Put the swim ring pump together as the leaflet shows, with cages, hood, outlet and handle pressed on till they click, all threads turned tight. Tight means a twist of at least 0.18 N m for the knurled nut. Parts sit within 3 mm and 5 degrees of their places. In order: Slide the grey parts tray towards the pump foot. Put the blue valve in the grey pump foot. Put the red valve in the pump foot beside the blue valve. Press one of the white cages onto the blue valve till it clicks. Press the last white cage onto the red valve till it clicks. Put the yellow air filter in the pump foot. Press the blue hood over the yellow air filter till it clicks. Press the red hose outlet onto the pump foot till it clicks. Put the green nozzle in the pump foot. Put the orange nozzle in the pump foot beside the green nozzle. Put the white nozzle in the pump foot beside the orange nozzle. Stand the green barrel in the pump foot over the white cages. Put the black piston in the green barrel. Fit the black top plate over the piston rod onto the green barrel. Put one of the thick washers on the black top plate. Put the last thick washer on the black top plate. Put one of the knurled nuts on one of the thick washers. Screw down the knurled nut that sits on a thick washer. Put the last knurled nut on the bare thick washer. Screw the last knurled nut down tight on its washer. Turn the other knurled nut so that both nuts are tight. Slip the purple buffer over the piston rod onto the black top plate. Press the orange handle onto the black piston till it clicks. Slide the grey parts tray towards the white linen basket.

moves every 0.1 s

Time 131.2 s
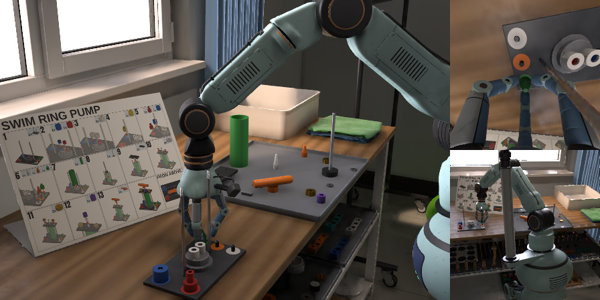C519 R487631503502600495408500462027t500478646i519511646m481511646e556519513

R502475512500500501500
R504473525501500501500
R508476537501500501500
R512482545502500502500
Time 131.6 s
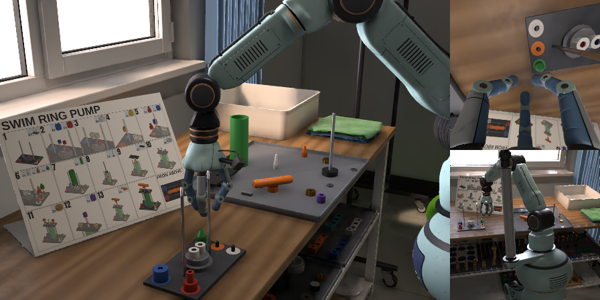C519 R490621515500600496408499462027t500478646i519511646m481511646e562512517

R515486549
R516488549502500501500
R517489549502501501500
R518491549502501501500
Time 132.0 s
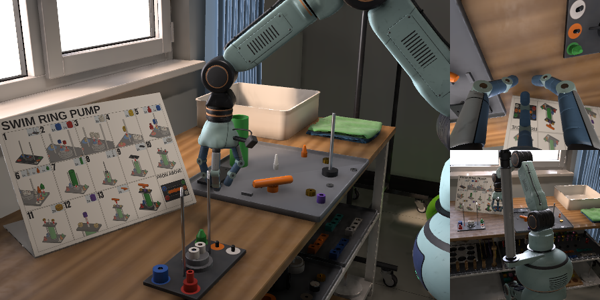C519 R497616537497600499407497463027t500478646i519511646m481511646e570506524

R521492548502500501500
R523492546502500502500
R526492546
R527492544502500501500
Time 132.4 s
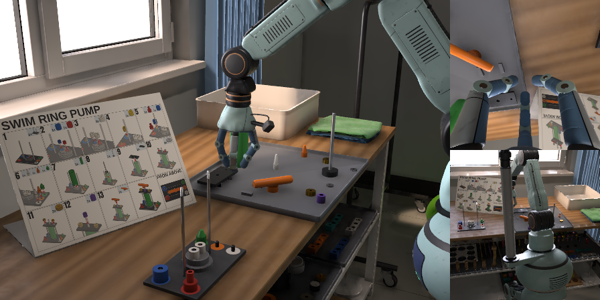C519 R507612558495600500407495463027t500478646i519511646m481511646e577502530

R528493544503500501500
R529494543503501501500
R530494542502501501500
R531494543502500501500
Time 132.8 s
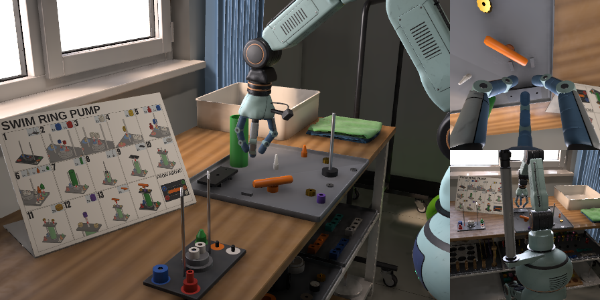C519 R520609577493600503407494463027t500478646i519511646m481511646e584499534

R532494542502500501500
R532494542502501501500
R533495542502501501500
R532496541502500501500
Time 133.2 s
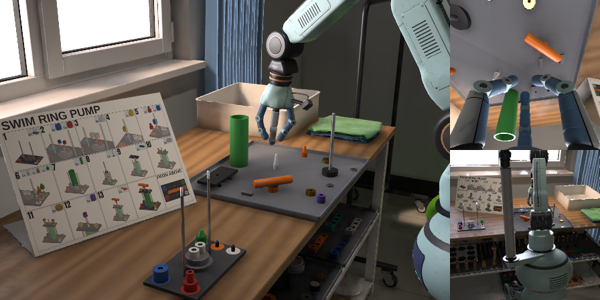C519 R534607595490599506407493463027t500478646i519511646m481511646e590497538

R532497542502500501500
R532499543502500501500
R530501543502501502500
R529502543502501502500
